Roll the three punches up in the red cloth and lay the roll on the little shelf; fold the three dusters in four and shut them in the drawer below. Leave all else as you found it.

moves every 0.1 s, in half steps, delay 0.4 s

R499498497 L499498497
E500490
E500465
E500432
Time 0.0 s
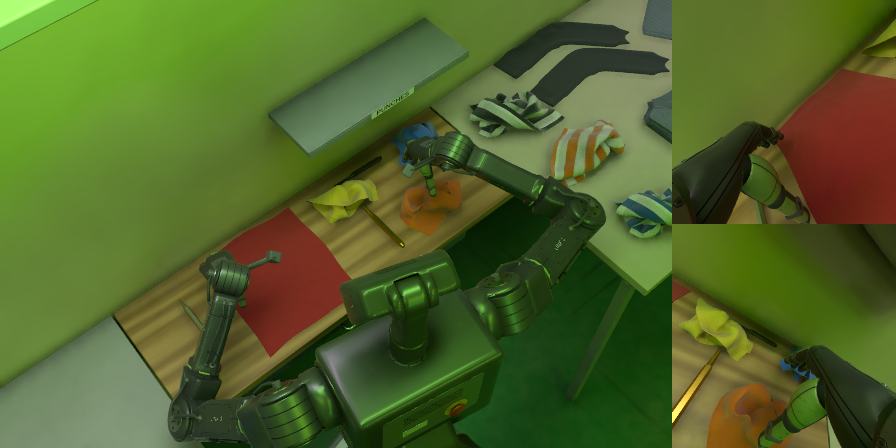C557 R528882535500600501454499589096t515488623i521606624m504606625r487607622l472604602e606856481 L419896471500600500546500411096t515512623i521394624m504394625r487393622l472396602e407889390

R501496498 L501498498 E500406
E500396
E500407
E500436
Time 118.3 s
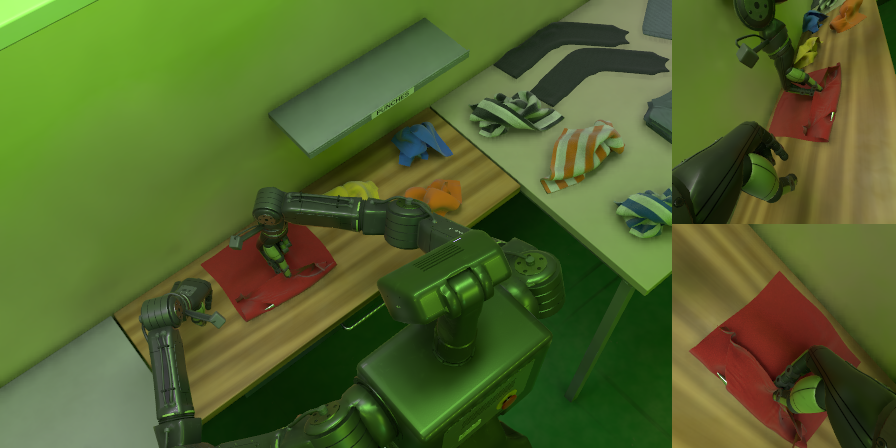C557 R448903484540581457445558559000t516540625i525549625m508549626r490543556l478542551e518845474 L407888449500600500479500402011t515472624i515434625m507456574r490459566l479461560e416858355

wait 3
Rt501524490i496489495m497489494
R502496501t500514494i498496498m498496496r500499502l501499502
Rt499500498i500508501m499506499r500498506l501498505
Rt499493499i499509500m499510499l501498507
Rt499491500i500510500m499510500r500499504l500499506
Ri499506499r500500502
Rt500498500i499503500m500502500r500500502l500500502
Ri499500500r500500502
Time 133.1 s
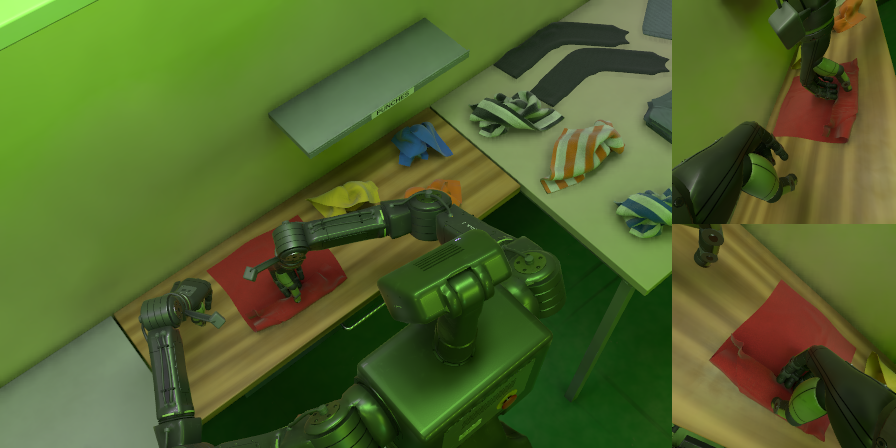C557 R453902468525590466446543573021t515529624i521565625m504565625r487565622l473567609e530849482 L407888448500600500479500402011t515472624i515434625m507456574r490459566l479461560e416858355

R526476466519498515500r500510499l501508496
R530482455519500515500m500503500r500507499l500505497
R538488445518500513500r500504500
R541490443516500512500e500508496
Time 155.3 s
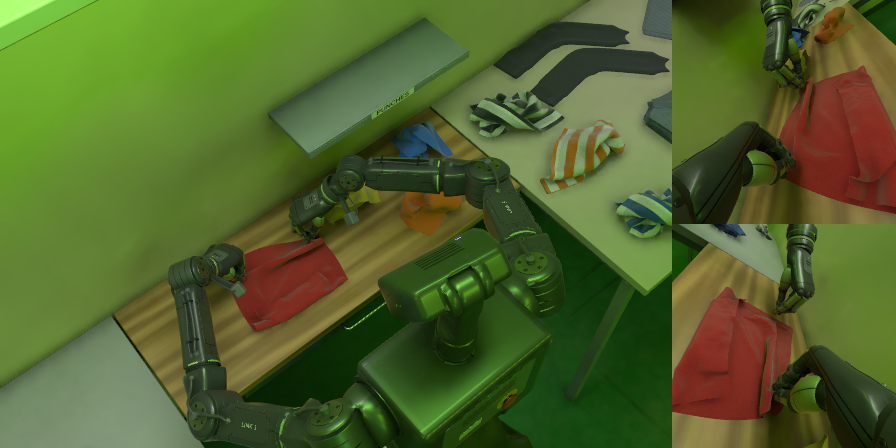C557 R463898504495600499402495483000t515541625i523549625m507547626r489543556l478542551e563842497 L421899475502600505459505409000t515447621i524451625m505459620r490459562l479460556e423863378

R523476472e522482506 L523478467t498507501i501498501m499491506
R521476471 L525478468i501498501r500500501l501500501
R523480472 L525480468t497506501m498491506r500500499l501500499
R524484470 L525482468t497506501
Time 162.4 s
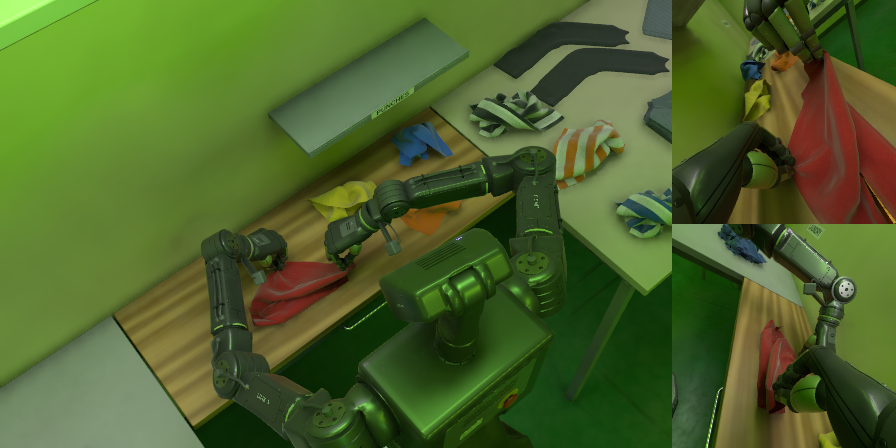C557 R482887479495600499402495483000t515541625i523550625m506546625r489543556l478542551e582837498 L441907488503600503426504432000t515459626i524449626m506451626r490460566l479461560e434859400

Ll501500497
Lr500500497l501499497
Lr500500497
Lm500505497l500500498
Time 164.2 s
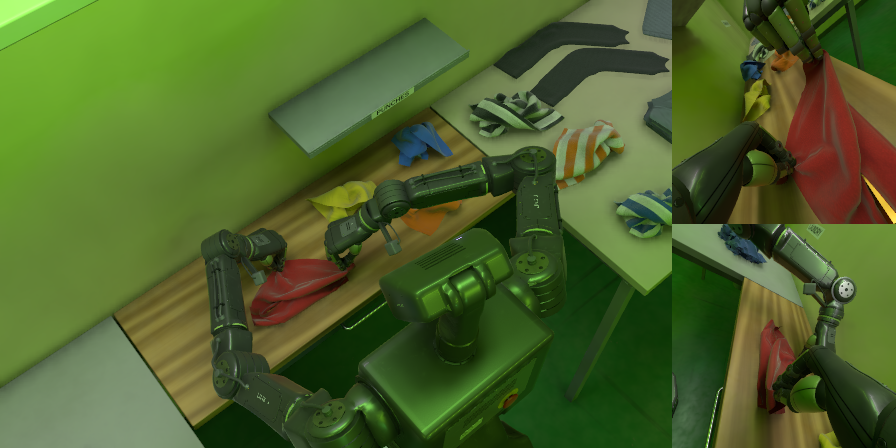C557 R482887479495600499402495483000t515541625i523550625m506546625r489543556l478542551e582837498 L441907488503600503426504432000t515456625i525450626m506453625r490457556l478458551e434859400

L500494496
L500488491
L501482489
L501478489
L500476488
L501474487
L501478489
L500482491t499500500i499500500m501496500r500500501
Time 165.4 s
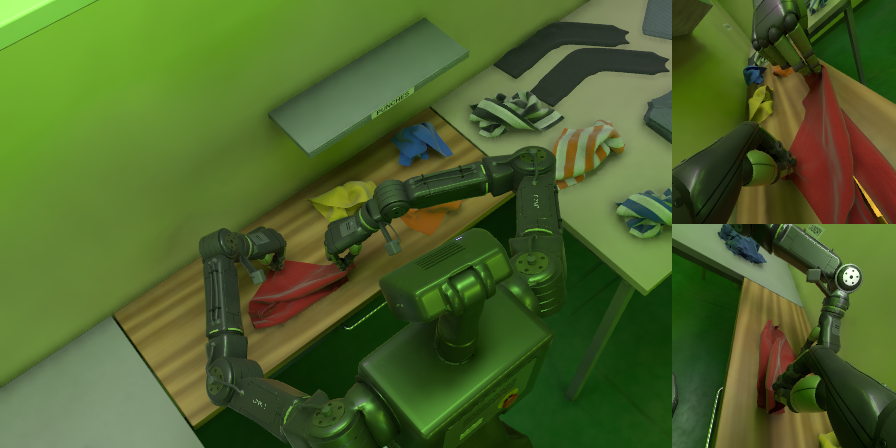C557 R482887479495600499402495483000t515541625i523550625m506546625r489543556l478542551e582837498 L442900485503600503426504432000t516456625i525450626m506453625r490457556l478458551e431859396

Lt499497499m499500500
Li499502499m499500500r500500501
Lt499496499i499503499
Lm501500500r500500499l500500499
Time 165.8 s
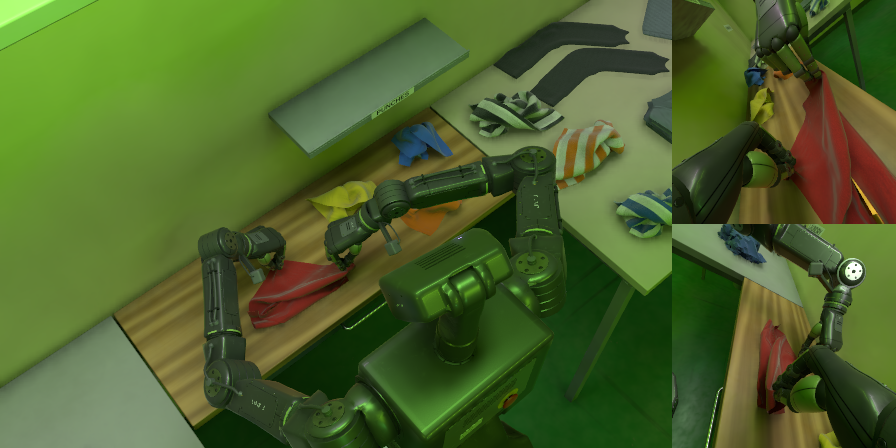C557 R482887479495600499402495483000t515541625i523550625m506546625r489543556l478542551e582837498 L442898484503600503426504432000t516457624i524448626m506451625r490459563l479461557e431859396

Lm501500500
Lt500498499i499503499r500500499
Lm500499500
Lt500498499m499499500
hold
R498496499 L498490492500498500500t500497499
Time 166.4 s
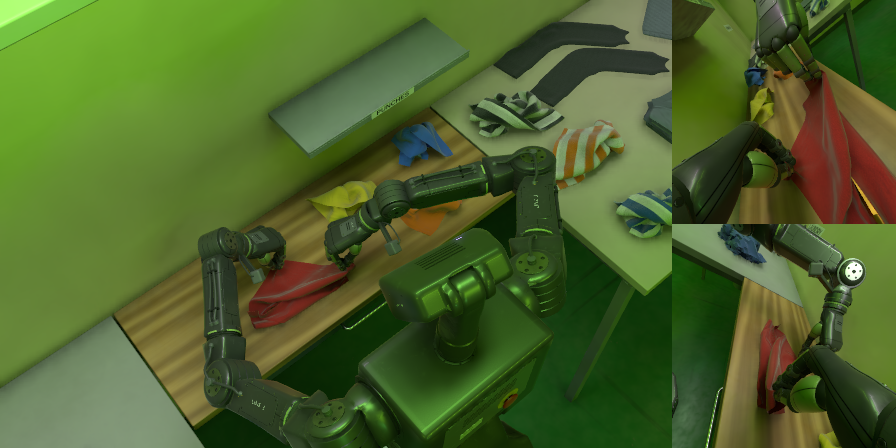C557 R482887479495600499402495483000t515541625i523550625m506546625r489543556l478542551e582837498 L442898484503600503426504432000t516457624i524448626m506451625r490460563l478461557e431859396

R496492503 L494480483500494500500r500499499l501499499
R493488505 L491468472500490500500m501500500
R493484505501500498500 L490462465500488500500r500499498
R493482505 L490458460500486500500r500500499l500500499
R493482508 L491460458500486500500
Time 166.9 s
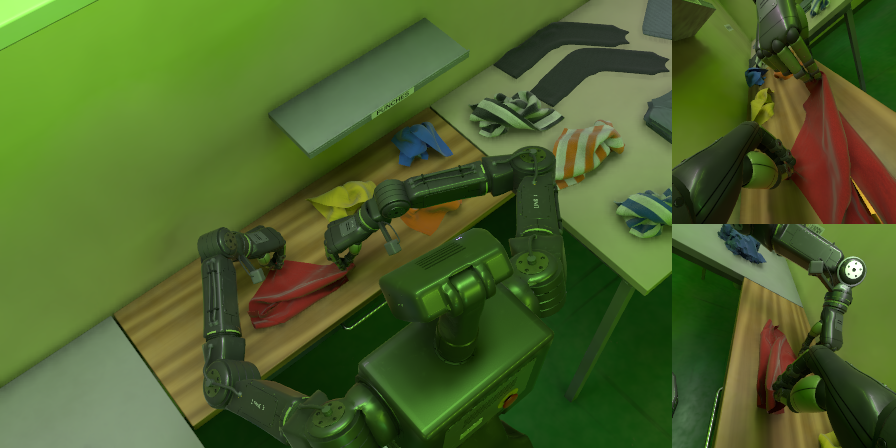C557 R482887479495600499402495483000t515541625i523550625m506546625r489543556l478542551e582836498 L441897483503600503428504431000t516456624i524448626m505450625r490460563l479461557e429859394

R494482506 L494462458500486500500m499500500e476494461
R496480503501500498500 L496466459497486501500t500498498i500502499
R498480499501498498500 L499468456497486501500
R498480499501496498500 L500470454497486501500t500497498
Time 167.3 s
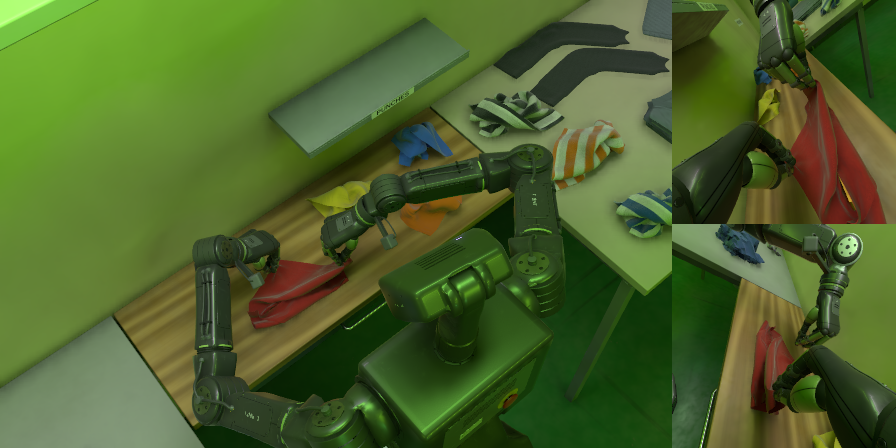C557 R480884481496600499402496483000t515541625i523550625m506546625r489543556l478542551e580835498 L439888475502600504435504424000t516457624i524448626m506450625r490459562l479460556e424860385

R501480498499496497500 L504472452497486501500t500497499i499502499r500500499
R501480498500496496500 L508474449497486501500
R501482498502496497500 L510478450497488501500
R499482497501496498500 L509482455497490501500
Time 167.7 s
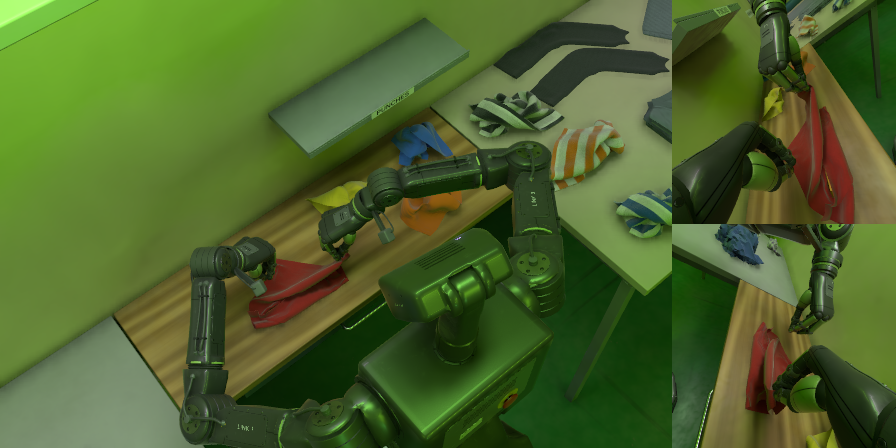C557 R480880482497600499402497482000t515541625i523550625m506546625r489543556l478542551e579833499 L439882466501600502443503418000t516457623i525449626m505451624r490459562l479460556e420859376

R501486498 L509484464497492501500
R500488500501498498500 L509488473497494501500
R500492500 L505494482500496500500
R501494498 L502498492500498500500
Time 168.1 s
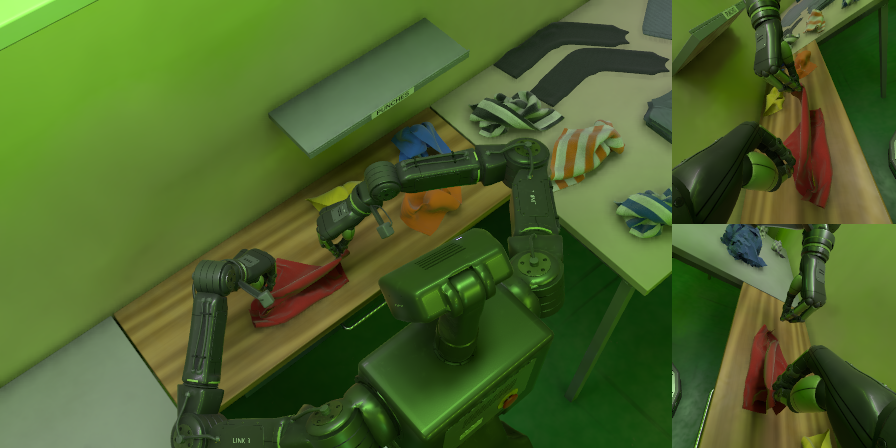C557 R480876482499600500402499479000t515541625i523550625m506546625r489543556l478542551e578831499 L440877456500600501451501413000t516457623i524448625m505451624r490459561l479460555e418858368

L502498497m501500500l500500499
R503498499
hold
hold
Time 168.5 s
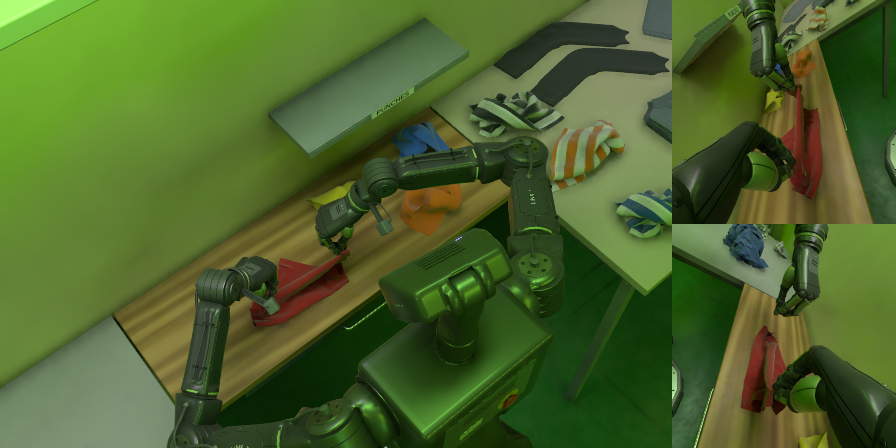C557 R479875482500600500402500478000t515541625i523550625m506546625r489543556l478542551e577831499 L441876452500600500454500411000t516457623i524448625m505451624r490459561l479460555e417858365

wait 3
L499502513500502500500t500500499i500499501m500498501l500500501
L498506529501504498500t500512501i502489502m500487502r500500502l500500502
L498510540503506499500t499525501i502478501m500478502r500502503
L500514546503508499500t499527501i500477499m500478500r500502503l500500502
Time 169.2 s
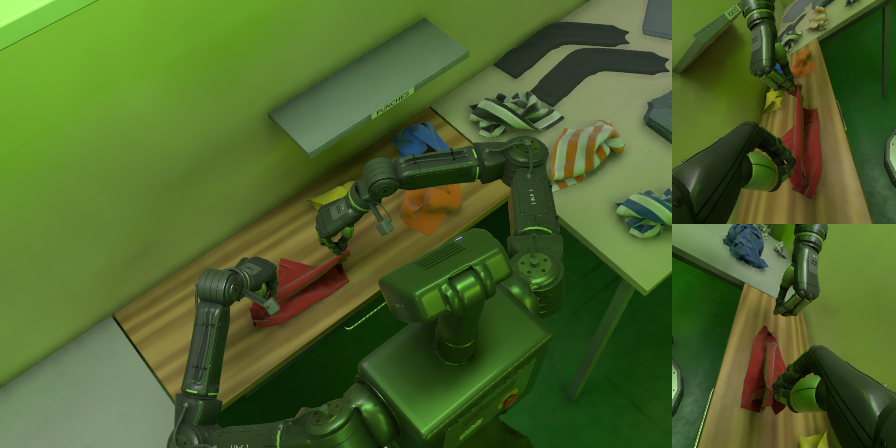C557 R480875482500600500402500478000t515541625i523550625m506546625r489543556l478542551e577831499 L441876452500600500454500411000t516457623i524448625m506451624r490459561l478460555e417858365

L500518548503508499500m500483499r500500502l500500502
L501520547503508499500i498492498r500500502
L504520546503508499500t500502500l500500501
L506520542503508499500i499499500r500499501l501500501
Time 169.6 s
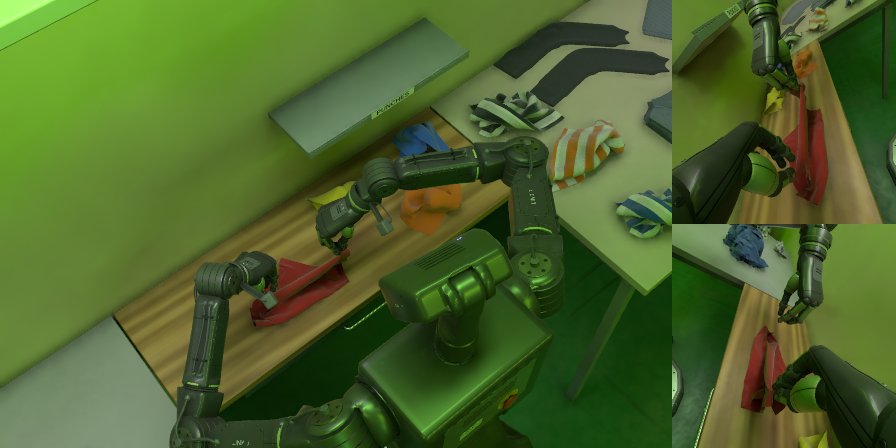C557 R480875482500600500402500478000t515541625i523550625m506546625r489543556l478542551e577831499 L441878459500600501451501413025t516473625i526433627m506434626r490460563l478460556e419859372

L509522542503510499500l501501501
L511524541502510501500t500499500
L515524538502508501500
L516526537502508501500
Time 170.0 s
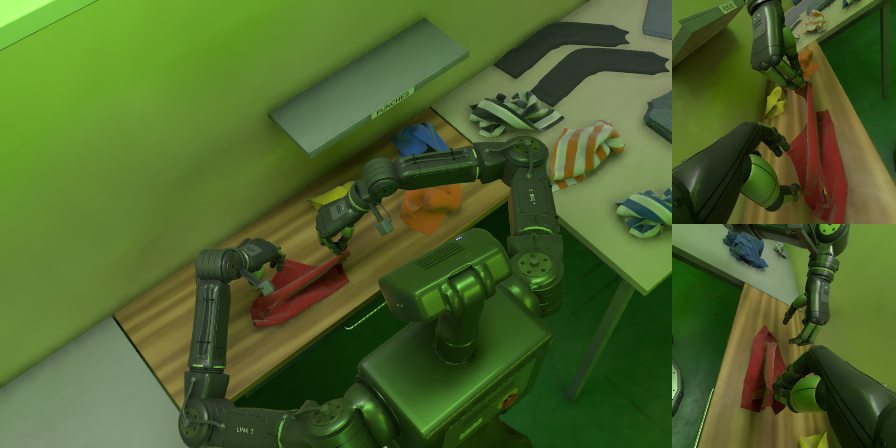C557 R480875482500600500402500478000t515541625i523550625m506546625r489543556l478542551e577831499 L441883469502600502446503416049t515486624i524421625m506422625r490461565l478460558e422859380

L516530537502510501500
L517532535500510500500
L517530530500508500500
L516524525502506501500
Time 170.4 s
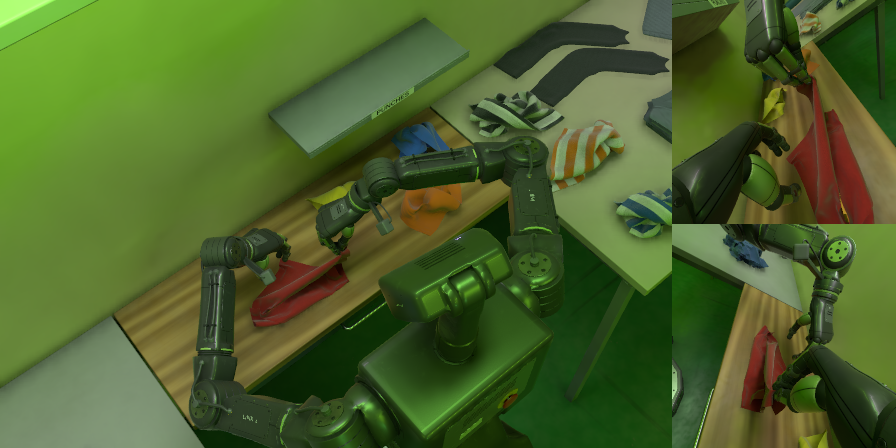C557 R480875482500600500402500478000t515541625i523550625m506546625r489543556l478542551e577831499 L443888478502600503440503420048t515485624i524422626m506421625r490460566l479461559e426860388

L514518520502506501500
L511514513
L506508506
hold
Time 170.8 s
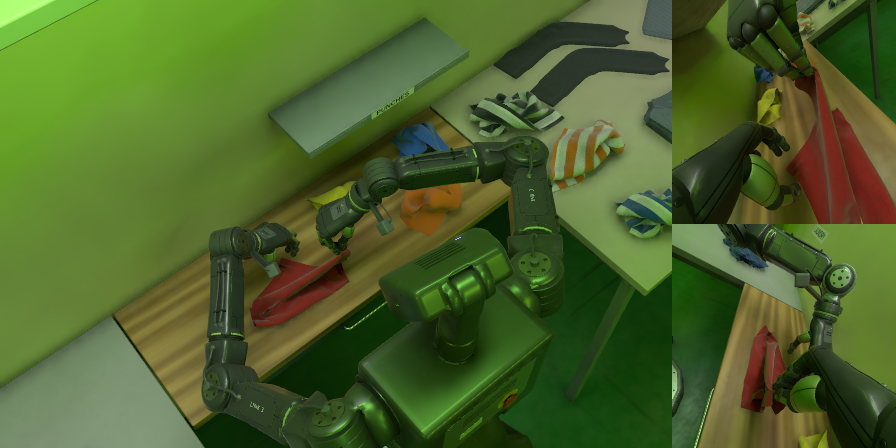C557 R480875482500600500402500478000t515541625i523550625m506546625r489543556l478542551e577831499 L447895486502600502435503424048t515485624i524422626m506421625r490460566l479461559e431860396

hold
hold
L498502495500502500500
L499508493500504500500
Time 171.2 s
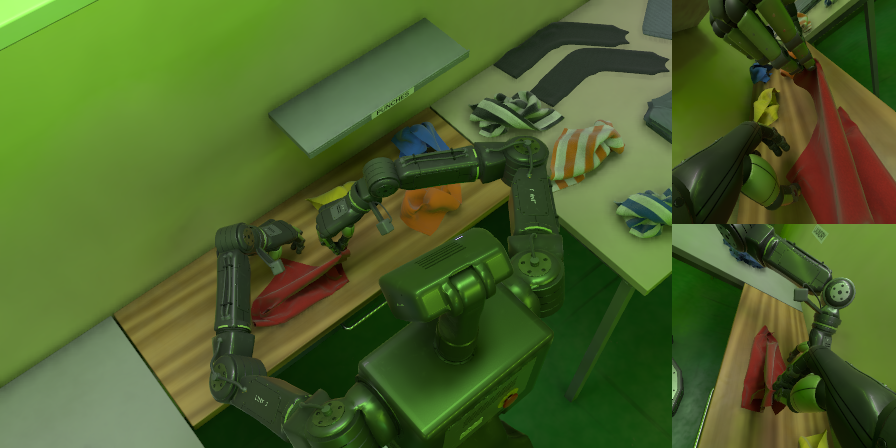C557 R480875482500600500402500478000t515541625i523550625m506546625r489543556l478542551e577831499 L449898489502600502433503426048t515485624i524422626m506421625r490460566l479461559e433860398

L499516490500506500500
L500520488500506500500
L498520487500506500500
L498520487500506500500
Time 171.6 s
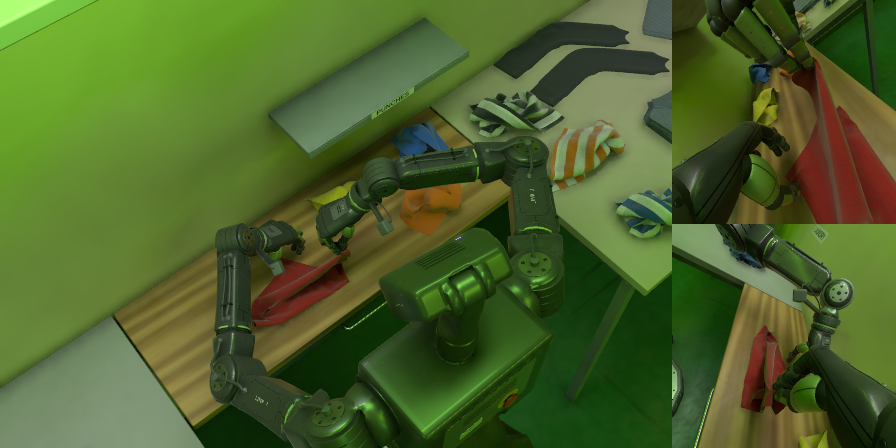C557 R480875482500600500402500478000t515541625i523550625m506546625r489543556l478542551e577831499 L449899488502600502432503427048t515485624i524422626m506421625r490460566l479461559e433860397

L500518488500506500500
L501514489500504500500
L500510491500504500500
L499508493
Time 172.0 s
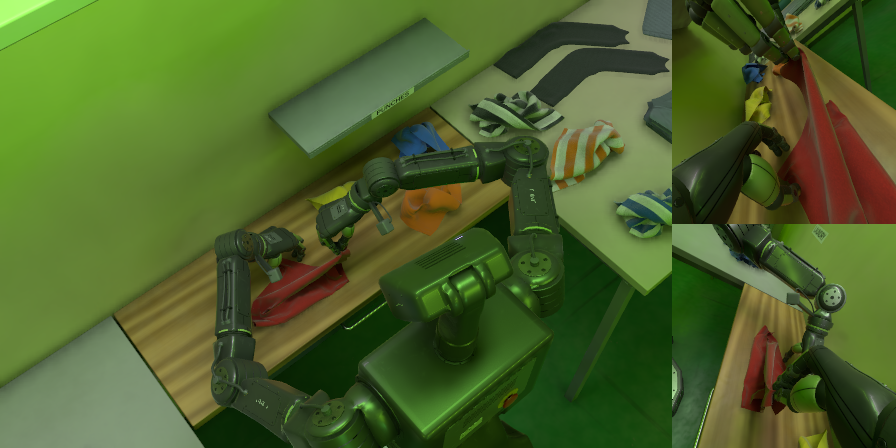C557 R480875482500600500402500478000t515541625i523550625m506546625r489543556l478542551e577831499 L448904486502600502429503430048t515485624i524422626m506421625r490460566l479461559e433862396

hold
hold
Lt500495500i500505500m500505500
hold
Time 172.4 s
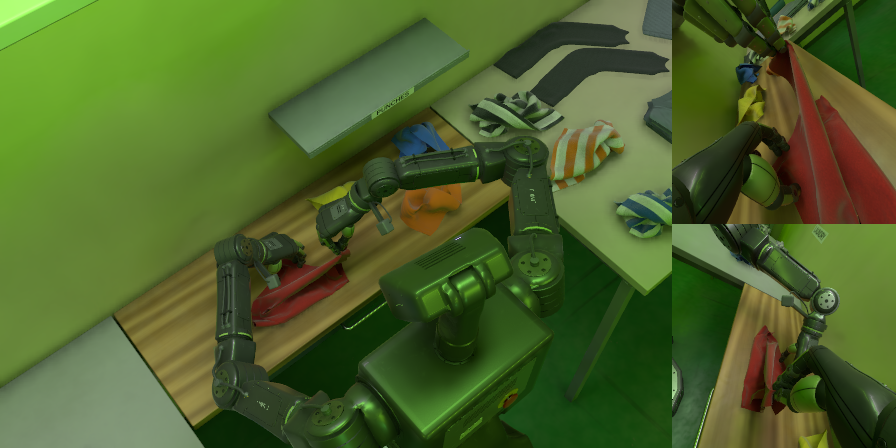C557 R480875482500600500402500478000t515541625i523550625m506546625r489543556l478542551e577831499 L448907485502600502427503432048t515485624i524422626m506421625r490460566l479461559e434863396

Li500505500m500505500
Lt500496500i500506500m500505500
Lt500496500i500506500m500505500
Lt500496500i500506500m500505500
Lt500495500i500506500m500505500
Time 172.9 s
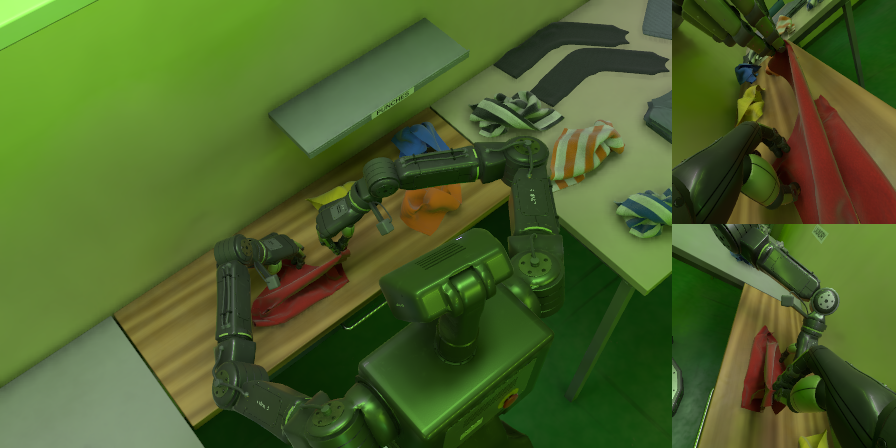C557 R480875482500600500402500478000t515541625i523550625m506546625r489543556l478542551e577831499 L448907484502600502427503432041t515482624i524426626m506426625r490460566l479461559e434863396

Lt500495500i500506500m500505500
Lt500494500i500506500m500505500
Lt500494500i500506500m500505500
Lt500494500i500506500m500505500
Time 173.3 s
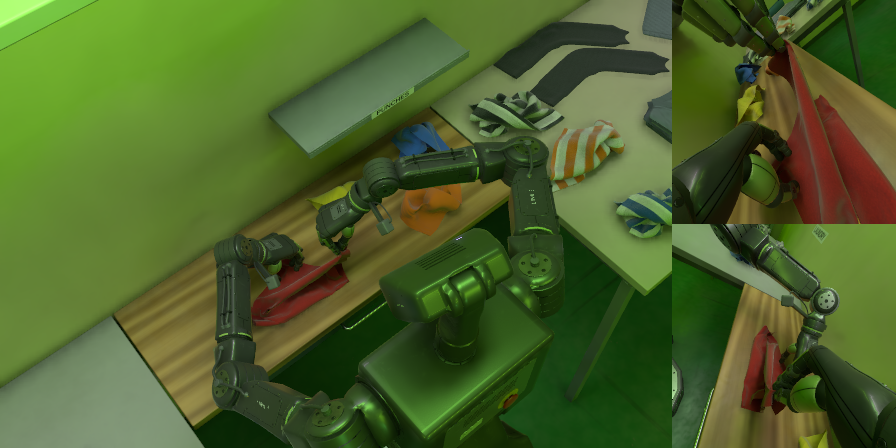C557 R480875482500600500402500478000t515541625i523550625m506546625r489543556l478542551e577831499 L448907484502600502427503432033t515480624i524433626m506432625r490460566l479461559e434863396

Lt500493500i500506500m500505500
Lt501493500i500506500m500505500
Lt501492500i500507500m500505500
Lt501492499i500507499m500505500
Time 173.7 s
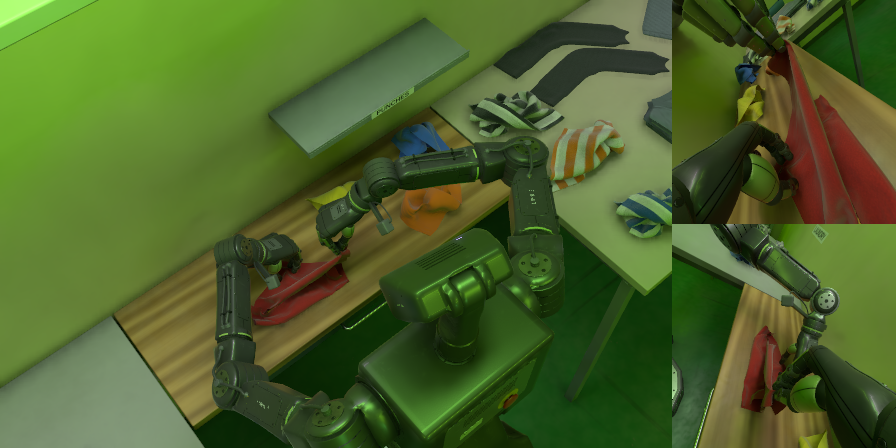C557 R480875482500600500402500478000t515541625i523550625m506546625r489543556l478542551e577831499 L448907484502600502427503432022t514476625i524441626m506438625r490460566l479461559e434863396

Lt500492499i500506498m500505499
Lt500493500m500506500
Lt500494500m500505500
Lt500493499m500505500
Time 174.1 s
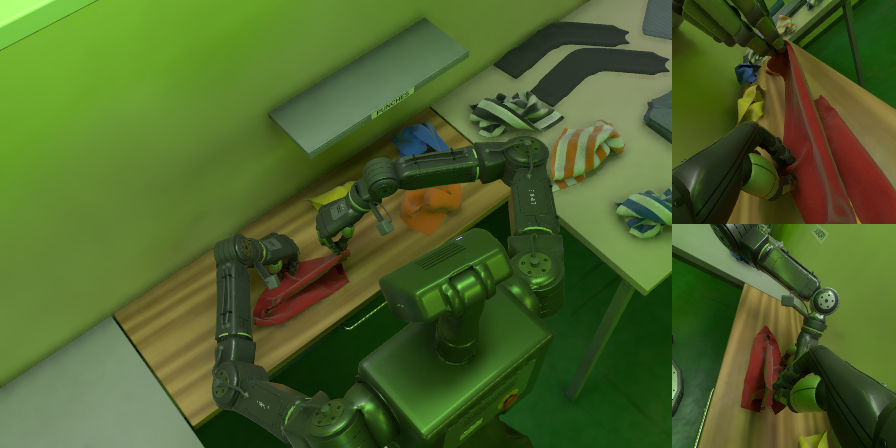C557 R480875482500600500402500478000t515541625i523550625m506546625r489543556l478542551e577831499 L448907484502600502427503432008t515470625i524448626m506444626r490460566l479461559e434863396

Lt500491499
Lt500491499
Lt501493498i499500500
Lt501487496i498503499m499506497r500500499l500500499
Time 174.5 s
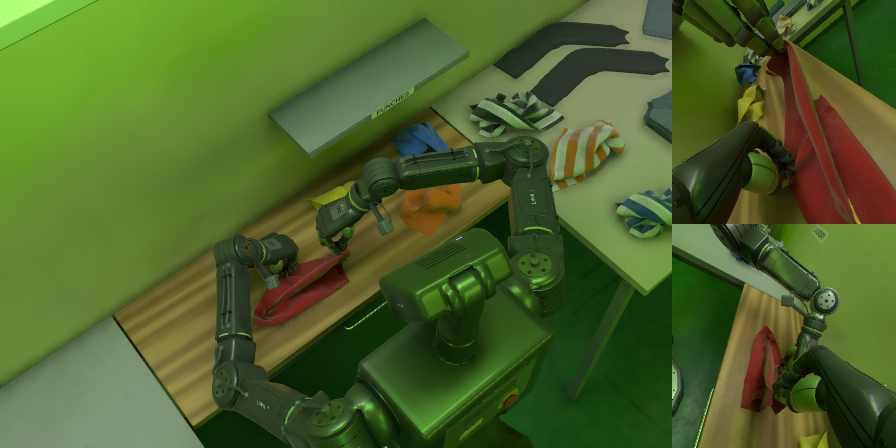C557 R480875482500600500402500478000t515541625i523550625m506546625r489543556l478542551e577831499 L448907484502600502427503432000t515465625i524452625m506451626r490460566l479461559e434863396

Lt502482493i497506498m499509495r500500497l500500497
Lt502481493i498508497m499510495l501500497
Lr500500497
Lr500500497l501499498
